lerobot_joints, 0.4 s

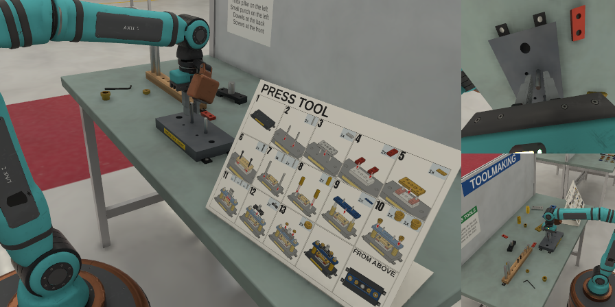R joints 15 -12 113 0 78 98, 518 -126 941, 0 0 -100, 92 -40 0, 22. Base. Camera -380 -830 1418, 74 47 -48, 55 -84 3
{"j1.pos": 15.4, "j2.pos": -11.6, "j3.pos": 113.1, "j4.pos": -0.1, "j5.pos": 78.2, "j6.pos": 98.1, "grip.pos": 20, "forward.pos": 0.0, "left.pos": 0.0, "turn_left.pos": 0.0}

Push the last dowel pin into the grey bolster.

{"j1.pos": 15.5, "j2.pos": -11.9, "j3.pos": 109.6, "j4.pos": -0.1, "j5.pos": 82.0, "j6.pos": 97.9, "grip.pos": 20, "forward.pos": 0.0, "left.pos": 0.0, "turn_left.pos": 0.0}
